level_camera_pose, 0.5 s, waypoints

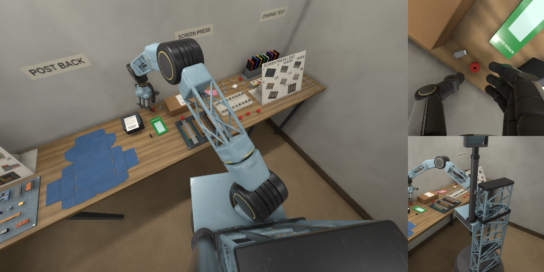R -395 726 726, -9 100 4, -37 1 -93, 48, tips 0 -38 176, 30 35 178, 0 33 178, -30 34 178. Base. Camera 804, 0 85 53, 100 0 0
R401681431491600504463501407048t500500500i500500500m500500500r500500500 B500500500

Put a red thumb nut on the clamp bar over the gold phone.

R401683432491599505464501407041t500504501i500496500m500498500r500498500
